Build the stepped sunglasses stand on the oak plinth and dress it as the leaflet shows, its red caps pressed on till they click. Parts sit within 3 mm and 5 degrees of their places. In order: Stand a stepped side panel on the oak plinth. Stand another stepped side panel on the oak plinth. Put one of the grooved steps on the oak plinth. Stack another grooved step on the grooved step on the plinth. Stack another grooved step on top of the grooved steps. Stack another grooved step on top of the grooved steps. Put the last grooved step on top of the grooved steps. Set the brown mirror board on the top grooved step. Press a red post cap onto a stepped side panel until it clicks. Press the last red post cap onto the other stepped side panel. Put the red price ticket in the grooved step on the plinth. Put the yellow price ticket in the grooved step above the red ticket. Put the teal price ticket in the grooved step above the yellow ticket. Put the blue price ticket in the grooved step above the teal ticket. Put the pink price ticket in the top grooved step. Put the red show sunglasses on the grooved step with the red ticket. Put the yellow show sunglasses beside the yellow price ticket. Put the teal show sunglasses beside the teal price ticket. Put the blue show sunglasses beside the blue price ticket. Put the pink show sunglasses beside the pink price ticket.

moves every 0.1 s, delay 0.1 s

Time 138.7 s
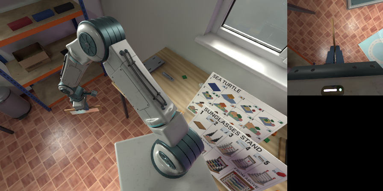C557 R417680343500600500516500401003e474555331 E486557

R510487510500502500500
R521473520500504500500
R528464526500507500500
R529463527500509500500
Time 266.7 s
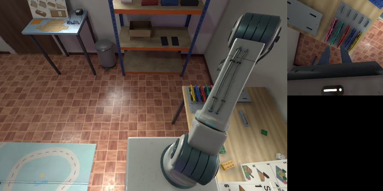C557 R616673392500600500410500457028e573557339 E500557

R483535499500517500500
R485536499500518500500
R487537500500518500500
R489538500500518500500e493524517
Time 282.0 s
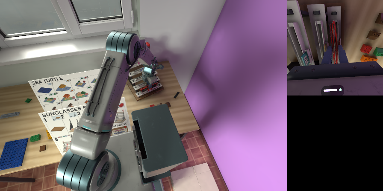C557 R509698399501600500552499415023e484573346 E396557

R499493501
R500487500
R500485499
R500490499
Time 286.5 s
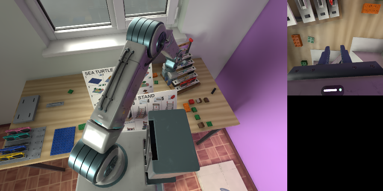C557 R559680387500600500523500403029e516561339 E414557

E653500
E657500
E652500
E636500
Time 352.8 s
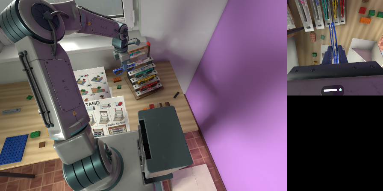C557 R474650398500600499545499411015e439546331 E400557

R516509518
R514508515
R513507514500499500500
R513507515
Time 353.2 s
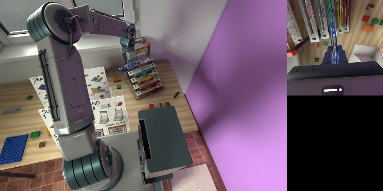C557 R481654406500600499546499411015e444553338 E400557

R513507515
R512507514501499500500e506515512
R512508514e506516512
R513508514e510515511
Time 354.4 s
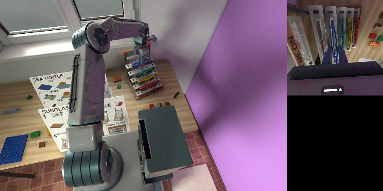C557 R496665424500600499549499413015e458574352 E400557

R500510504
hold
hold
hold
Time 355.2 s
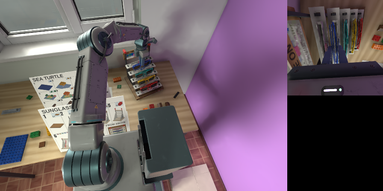C557 R497670425500600499548499412015e459577354 E400557

R500506501
R499505501
R499504501
R499504501
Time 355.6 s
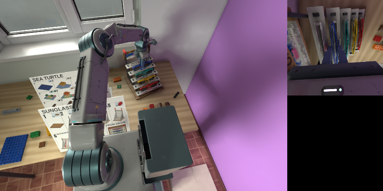C557 R496672426500600499548499412016e459578354 E400557

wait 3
R500501500500500500503
R500500500
R500497499
R500493499500500500504
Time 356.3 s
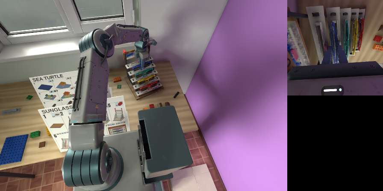C557 R496672426500600499548499412016e459578354 E400557

R500487499
R500484500
R500489500
hold
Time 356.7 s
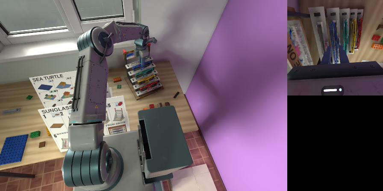C557 R496667426501600499548499412020e459576353 E400557

hold
hold
hold
R489492491501505500500
R477484481501511500504e473474487
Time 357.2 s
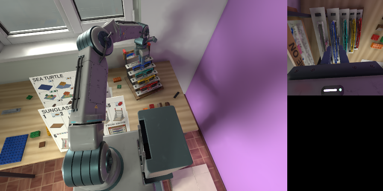C557 R493665423500600500543499410023e457573352 E400557

R469477475500514500500e467469482
R467476474500516500504e468469480
R467476474500516500500e469469476
R466476472500516500500e471471474
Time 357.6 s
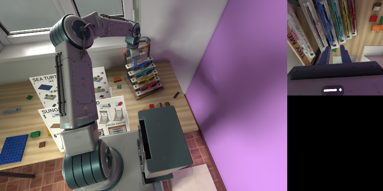C557 R481656413500600500524500403028e443560343 E400557

R466476472500516500500e472473473
R467476473499516500500
R468476473499516500500
R469477474499515500503
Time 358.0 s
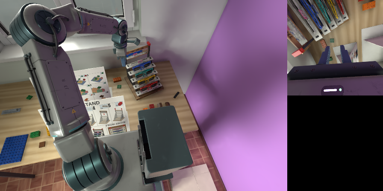C557 R465645400500600500497500400028e432548330 E400557

R474481479500512501500
R482486485500509500500
R491493492499505500500
hold
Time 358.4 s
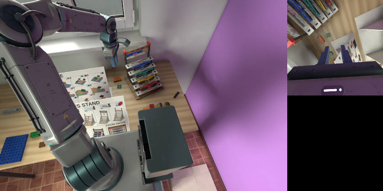C557 R459640394500600500486500401031e427542322 E400557

hold
hold
hold
hold
B503500500
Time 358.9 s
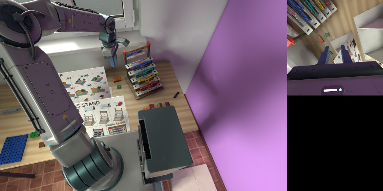C557 R459640394500600500486500401031e427542322 E400557

B511500500
B523500500
B535500499
B546500499
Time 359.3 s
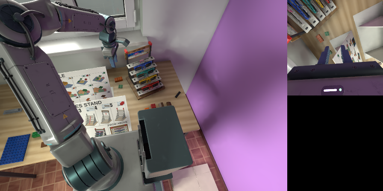C557 R459640394500600500486500401031e427542322 E400557

B554500499
B560500499
B564500499
B566500498
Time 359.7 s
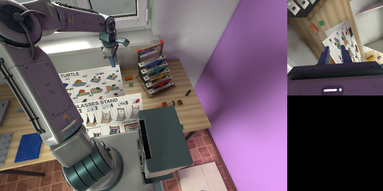C557 R459640394500600500486500401031e424542321 E400557

B565500498
B561500498
B555500499
B547500499
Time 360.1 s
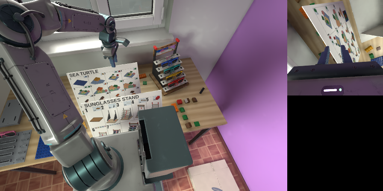C557 R459640394500600500486500401031e425542322 E400557

B538500499
B526500499
B514500500
hold
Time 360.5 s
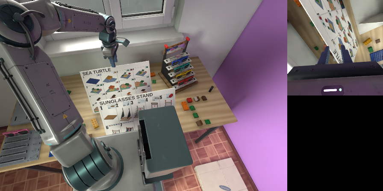C557 R459640394500600500486500401031e427542322 E400557

hold
hold
hold
hold
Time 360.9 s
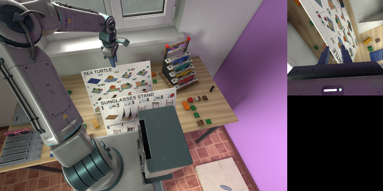C557 R459640394500600500486500401031e427542322 E400557

hold
E501500
E515500
E541500
E574500
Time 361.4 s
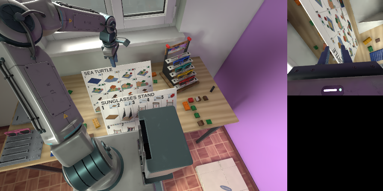C557 R464640396500600500483500401031e430542324 E402557

E605500
E630500
E646500
E651500
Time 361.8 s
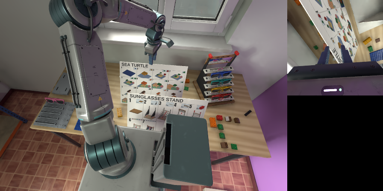C557 R551640392500600500436500423031e486542348 E432557

E643500
E625500
E597500
E562500
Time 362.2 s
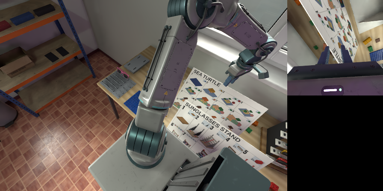C557 R623640347500600500406500466031e544542341 E462557

hold
hold
hold
hold
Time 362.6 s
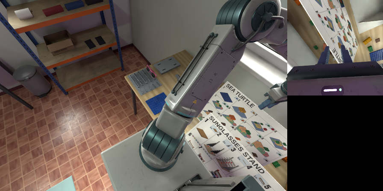C557 R639640326500600500402500481031e560542333 E471557

hold
hold
R488506512
R475511524
R466515533
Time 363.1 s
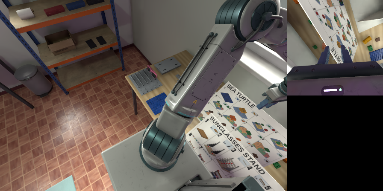C557 R634642331500600500402500481031e557542334 E471557

R464516535
R463517536e474500516
R462517537
R462518538500499500500
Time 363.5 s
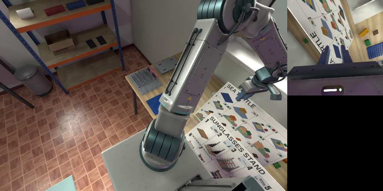C557 R618649346500600500402500481031e546541340 E471557

R463517537500498500500
R463517536500497500500
R462517537500496500500e476506514
R462517537500496500500e476508515
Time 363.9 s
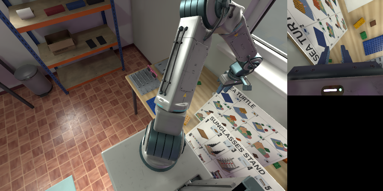C557 R602657362500600500403500477031e536542346 E471557

R462517537500496500497e478508514
R463517537501496501497e479509514
R463517537501496501500
R463518537500496500500
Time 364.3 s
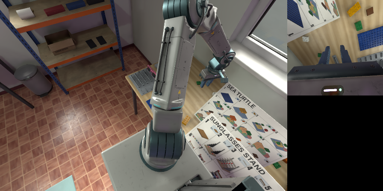C557 R585665378500600500404500471028e526547352 E471557

R462517537500496500500
R462517536500496500500
R462517536500496500500
R463518537501496500500e477519514
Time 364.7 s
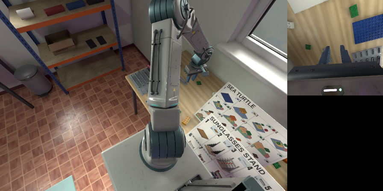C557 R569672394500600499406500465028e517553358 E471557

R463518537501496500500
R463518537500496500500
R463518537500496500500
R463518537500496500500
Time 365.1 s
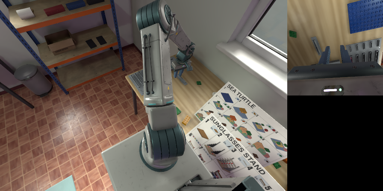C557 R551681412500600499409500459028e507562363 E471557

R463518537501496500500e480525511
R463518537501496500500e481528511
R463519536500496500500e483529510
R464519536500496500500e486531510
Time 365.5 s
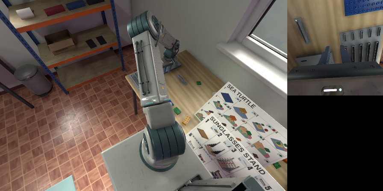C557 R536688425500600499411500454028e499574368 E471557

R464519537501496500500e487533510
R464519537501496500500e491535510
R465519535501496501500e493537509
R474520526501497501500
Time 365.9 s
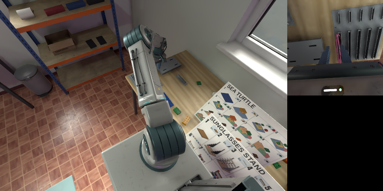C557 R521696441500600499414500449028e495590372 E471557

R484519516501498500500
R494511507
R499503502
hold
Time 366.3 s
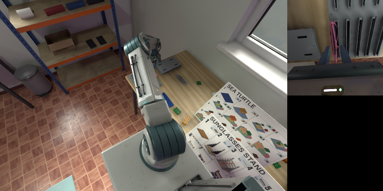C557 R516702445500600500415500448028e494597374 E471557

R500500500
R500501500
R502506501
R504512501
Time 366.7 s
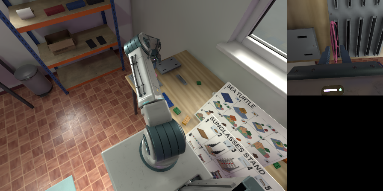C557 R517703445500600500415500448028e495597374 E471557

R503514500
R500511500500500500497
R496506498500500500496
R495502497500500500497
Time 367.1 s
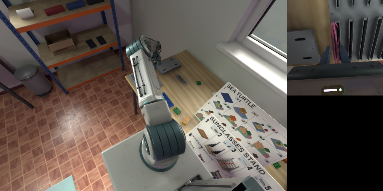C557 R517707445500600500415500448024e495601374 E471557

R496500498
R498500500500500500497
R500500500
R501500500500500500497
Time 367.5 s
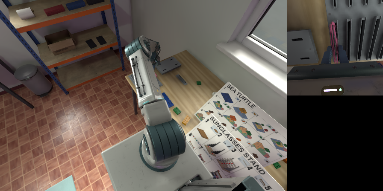C557 R516708444500600500415500448019e495600374 E471557

hold
R500500500500500500497
R500494500
R500483500
R500472500
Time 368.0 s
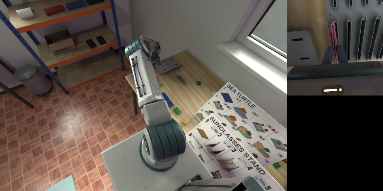C557 R516704445500600500415500448016e494598374 E471557

R500467499
R500468499
R500474500
R500483500
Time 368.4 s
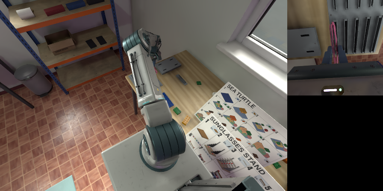C557 R516693445500600500415500448016e494588372 E471557

hold
hold
R500500500
hold
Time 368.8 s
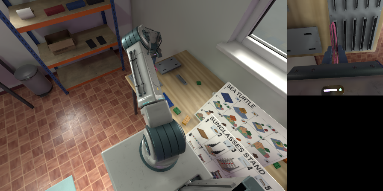C557 R516690444500600500415500448016e493587371 E471557

B497500500
B489500500
B477500500
B465500501
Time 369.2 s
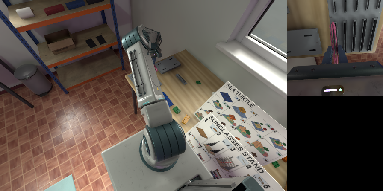C557 R516690444500600500415500448016e493587373 E471557

B454500501
B446500501
B439500501
B436500501
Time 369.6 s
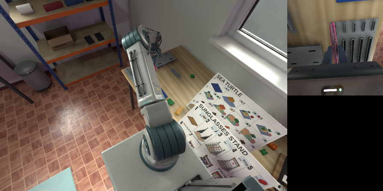C557 R516690444500600500415500448016e494587371 E471557

B434500501
B436500501
B439500502
B446500502
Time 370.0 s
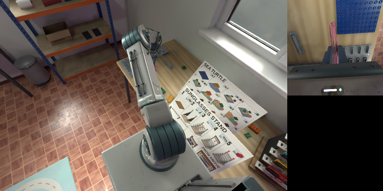C557 R516689445500600500415500448016e493587372 E471557

B454500501
B463500500
B474500500
B487500500
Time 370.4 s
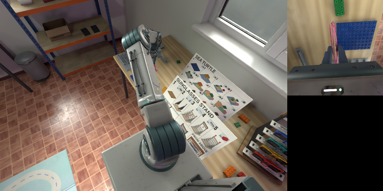C557 R516689445500600500415500448016e493587373 E471557

hold
hold
hold
hold
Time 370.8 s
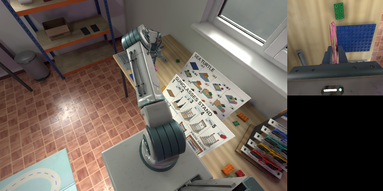C557 R516690444500600500415500448016e493587371 E471557

hold
hold
E492500
E471500
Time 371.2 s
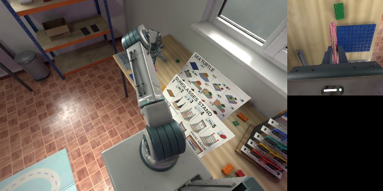C557 R515690445500600500415500447016e493587371 E471557

E440500
E407500
E378500
E359500
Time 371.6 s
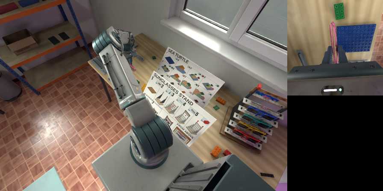C557 R445690437500600500437500422016e448587361 E451557

E350500
E353500
E366500
E390500
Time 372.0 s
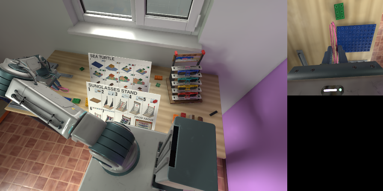C557 R335690365500600500495500400016e383587305 E415557

E423500
hold
hold
hold
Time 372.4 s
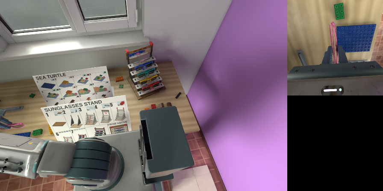C557 R307690317500600500521500402016e369587272 E400557

hold
hold
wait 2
R515498508500499500500
R530495518
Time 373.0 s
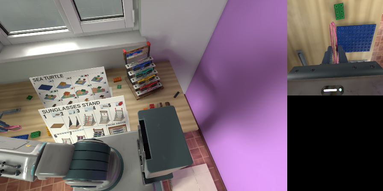C557 R307690316500600500522500402016e369586271 E400557

R541493525500499500500
R546493527500498500500
R548493527500498500500e512473514
R548491527500498500500e513475515
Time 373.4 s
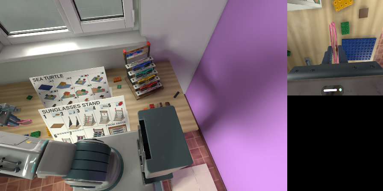C557 R328687329500600500525500403016e374573277 E400557

R548491526500498499500e514477517
R549491526500498499500e515478519
R550491526500498500500e516479520
R550491525500498500500
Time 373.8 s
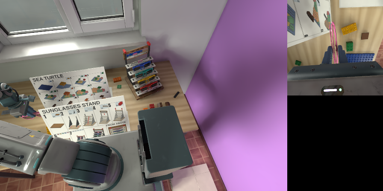C557 R346683339500600500528500404016e381563285 E400557

R550490523500498500500
R549490522500498499500
R550489522499498499500
R551489522500498500500e521484520
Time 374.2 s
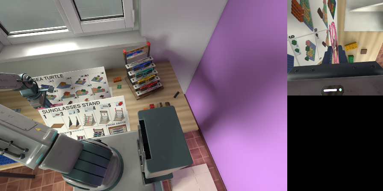C557 R367679349500600500531500405016e390555295 E400557

R551489521500498500500
R551488519500498499500
R550488520500498499500
R551488520500498500500
